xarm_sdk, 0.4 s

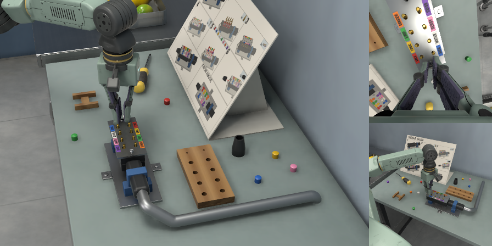R 656 33 87, 0 0 -100, -95 31 0, 8. Camera 521 -1103 905, 19 78 -60, 97 -24 0
arm.set_servo_cartesian([655.8, 32.7, 87.4, 179.9, 0.1, -108.3])
arm.set_gripper_position(60)

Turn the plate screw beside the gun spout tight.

arm.set_servo_cartesian([660.5, 28.8, 87.3, 179.8, 0.1, -164.1])
arm.set_gripper_position(1)
